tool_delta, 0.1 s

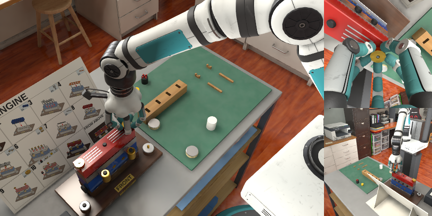R -98 764 554, 0 100 0, 86 0 51, 24, tips 0 -20 147, 19 -6 147, 12 16 146, -13 16 147, -19 -7 146. Base. Camera 951, 1 78 63, 100 -1 0

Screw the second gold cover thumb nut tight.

R499500499500500509501t500499500i501500500m500501500r500501500l499500500 B500500500
